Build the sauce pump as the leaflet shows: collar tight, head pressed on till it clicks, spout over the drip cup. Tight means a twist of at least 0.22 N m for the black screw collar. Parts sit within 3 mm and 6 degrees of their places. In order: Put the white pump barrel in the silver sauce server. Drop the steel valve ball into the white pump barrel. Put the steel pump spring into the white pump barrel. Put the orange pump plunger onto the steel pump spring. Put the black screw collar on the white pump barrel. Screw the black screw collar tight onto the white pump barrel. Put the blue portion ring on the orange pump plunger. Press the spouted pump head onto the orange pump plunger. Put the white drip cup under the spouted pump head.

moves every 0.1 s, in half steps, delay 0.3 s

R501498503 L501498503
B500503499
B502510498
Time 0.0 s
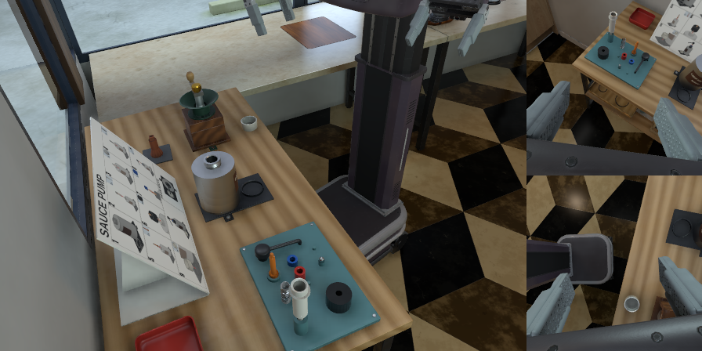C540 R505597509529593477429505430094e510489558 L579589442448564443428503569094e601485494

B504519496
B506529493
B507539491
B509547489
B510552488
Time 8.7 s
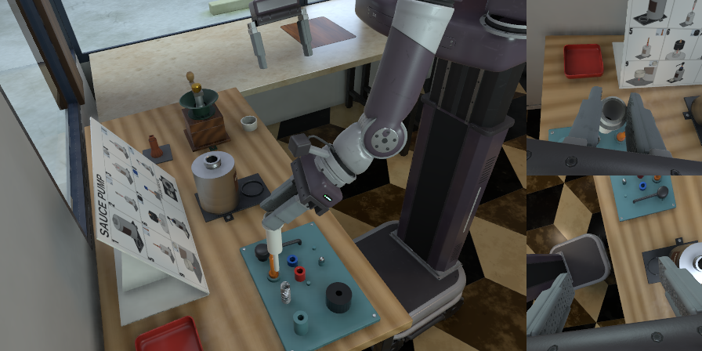C540 R505597460516593466404506472094e532488501 L491625377423563496494500600029e561526400

R477498528502512501500 L452470597502522501500
R488498516 L452472597502522501500
R496498507500502500500 L452472597501522503500
L452472597499522502500
L455470596500522500500
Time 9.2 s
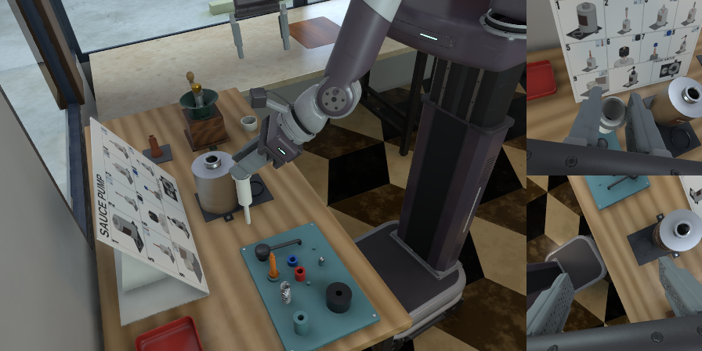C540 R495597470510593464401505487094e530488506 L477618402423563511513500599029e554522412

L455470596502522501500
L455470596502522501500
L455474594500520500500
L458488589500518500500
L463500578501514503500
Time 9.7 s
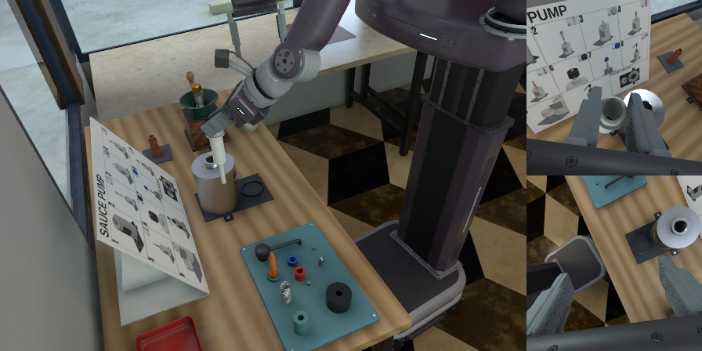C540 R495597471509593464401505488094e529489506 L464611427427563525533500595029e548520424

L475510552501508503500
L486514529
L497508510
hold
hold
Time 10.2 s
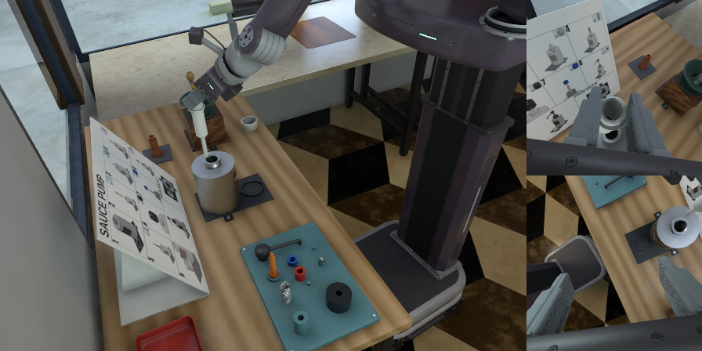C540 R495597471509593464401505488094e529489506 L454611447430563534544500590029e543525431

hold
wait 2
R505498499
L504498498
hold
L505498499
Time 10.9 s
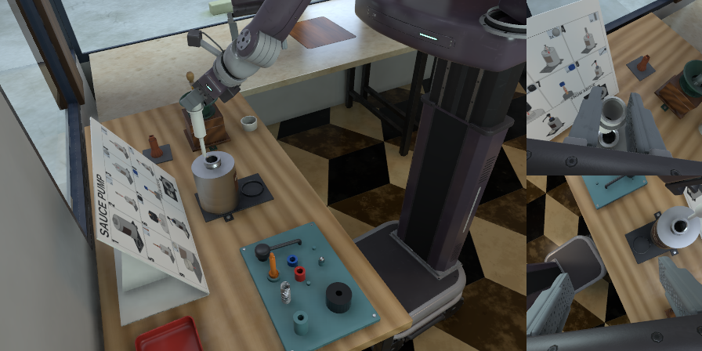C540 R495597471510593464401505488094e530488506 L453612447430563534544500590029e543526432

hold
hold
L511504509
L518514517
L516536516
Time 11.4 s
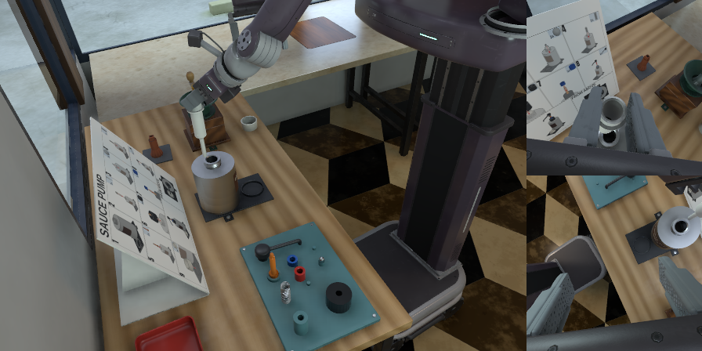C540 R495597471510593464401505488094e530488506 L454612447430563534544500590029e543526431

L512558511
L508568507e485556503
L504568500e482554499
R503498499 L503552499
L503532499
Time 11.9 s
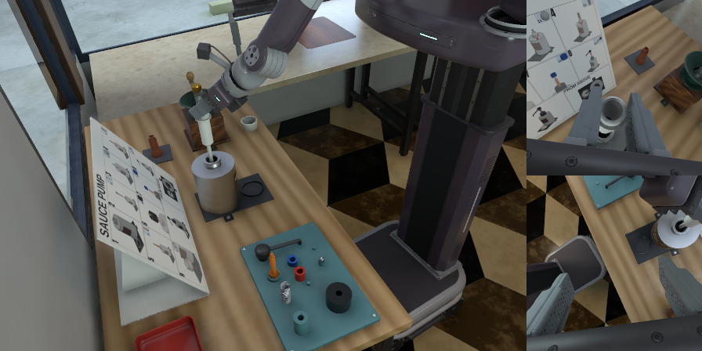C540 R495597471509593464401505488094e530488506 L456623451430563534544500590029e542534433

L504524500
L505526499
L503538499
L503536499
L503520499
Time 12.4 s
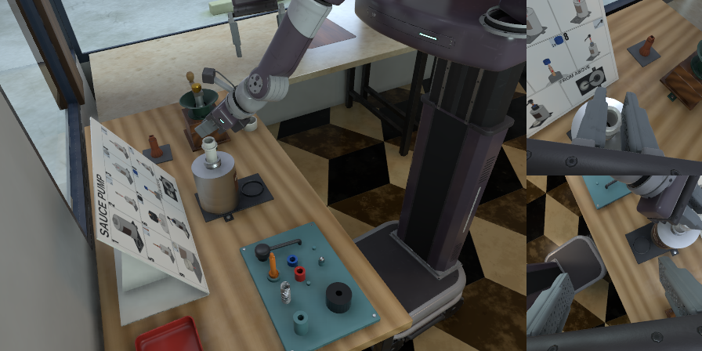C540 R495597471509593464401505488094e530488506 L456634451430563534544500590020e540543433

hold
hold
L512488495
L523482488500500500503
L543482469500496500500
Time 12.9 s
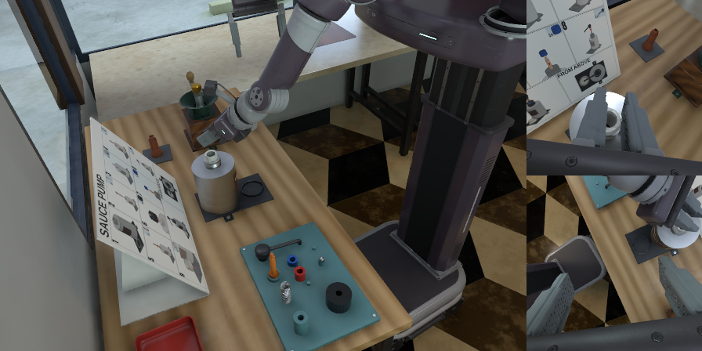C540 R495597471510593464401505488094e530488506 L456639450430563534544500590020e539548433

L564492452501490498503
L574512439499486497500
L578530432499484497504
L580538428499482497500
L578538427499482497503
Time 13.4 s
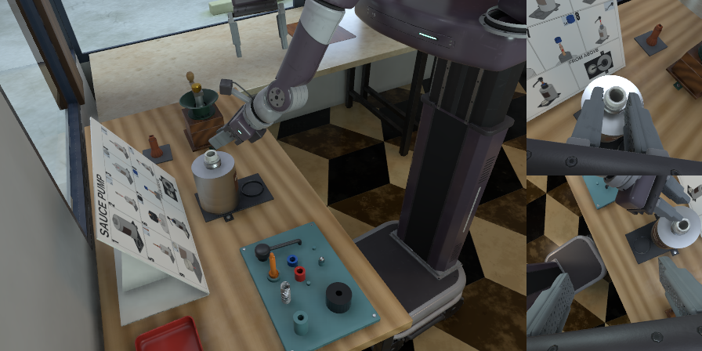C540 R495597471510593464401506488094e530488506 L469638441429563530538500592025e544540428

L580540428499482497500
L580542428499482497503
L580542428499482497500
L577542429499482497500
L579546430499484497500
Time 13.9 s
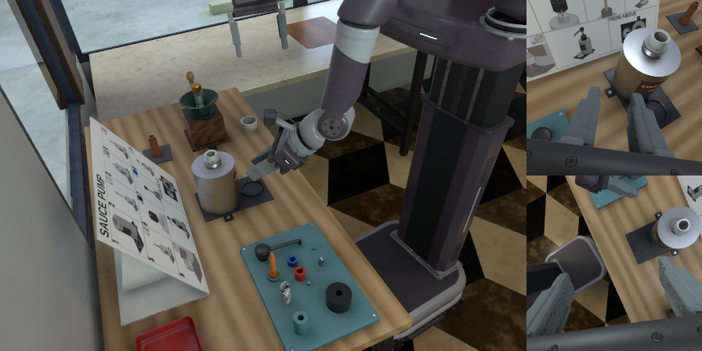C540 R495597471510593464401506488094e530488506 L490648422426565518523499597035e550544417

Re497500501 L579550430499484497503e546544455
Re497500498 L578552432498484499500e560548463
Re497498498 L576552435498482499500e564550468
L571550439498484496500e553546468
L561546445498486496500
